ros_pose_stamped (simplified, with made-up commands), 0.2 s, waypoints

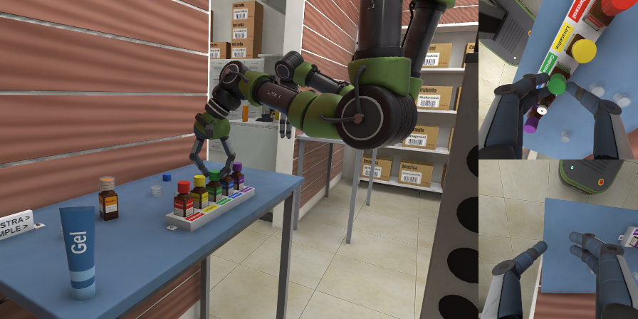R 477 -182 945, -3 6 -100, -42 90 7, 34, tips 0 -26 145, 12 25 147, -12 25 147. L 417 228 884, -5 -4 -100, 79 61 -6, 23, tips 0 20 144, 12 -22 146, -12 -18 146. Base. Camera -155 765 1091, 66 -72 -22, -73 -68 4
right_pose: {position: {x: 0.4772, y: -0.1820, z: 0.9447}, orientation: {x: 0.217, y: -0.976, z: -0.033, w: 0.006}}
right_gripper: {position: 0.0342}
right_thumb: {thumb_x: 0.0000, thumb_y: -0.0262, thumb_z: 0.1451}
right_index: {index_x: 0.0115, index_y: 0.0249, index_z: 0.1468}
right_middle: {middle_x: -0.0115, middle_y: 0.0253, middle_z: 0.1466}
left_pose: {position: {x: 0.4169, y: 0.2278, z: 0.8837}, orientation: {x: -0.439, y: -0.898, z: 0.029, w: 0.014}}
left_gripper: {position: 0.0232}
left_thumb: {thumb_x: 0.0000, thumb_y: 0.0204, thumb_z: 0.1439}
left_index: {index_x: 0.0115, index_y: -0.0220, index_z: 0.1463}
left_middle: {middle_x: -0.0115, middle_y: -0.0179, middle_z: 0.1457}
base: {forward: 0.0000, left: 0.0000, turn_left: 0.000}

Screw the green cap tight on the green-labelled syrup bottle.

right_pose: {position: {x: 0.4775, y: -0.1821, z: 0.9445}, orientation: {x: 0.217, y: -0.976, z: -0.033, w: 0.006}}
right_gripper: {position: 0.0343}
right_thumb: {thumb_x: 0.0000, thumb_y: -0.0258, thumb_z: 0.1451}
right_index: {index_x: 0.0115, index_y: 0.0256, index_z: 0.1463}
right_middle: {middle_x: -0.0115, middle_y: 0.0251, middle_z: 0.1467}
left_pose: {position: {x: 0.4177, y: 0.2283, z: 0.8843}, orientation: {x: -0.156, y: -0.987, z: 0.032, w: 0.005}}
left_gripper: {position: 0.0231}
left_thumb: {thumb_x: 0.0000, thumb_y: 0.0195, thumb_z: 0.1439}
left_index: {index_x: 0.0115, index_y: -0.0215, index_z: 0.1462}
left_middle: {middle_x: -0.0115, middle_y: -0.0174, middle_z: 0.1456}
base: {forward: -0.0001, left: 0.0000, turn_left: 0.000}
